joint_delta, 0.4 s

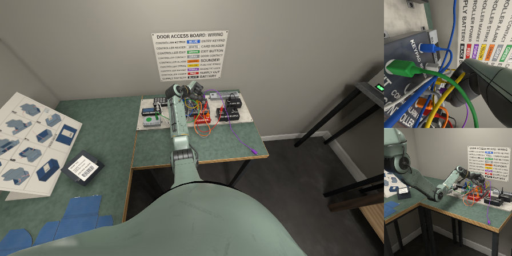R joints -23 37 73 -46 -67 -13, 820 121 940, 29 -74 -61, 94 33 4, 1, tips 20 42 148, 21 70 149, 9 54 75, -13 52 67. Torso joints 596. Base. Head 14 53. Camera 102 18 1568, 58 14 -80, 23 -97 0

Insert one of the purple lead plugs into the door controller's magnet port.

R497473514469539545499t500507498i501493498m500500500r500500500 B500500500 E499500
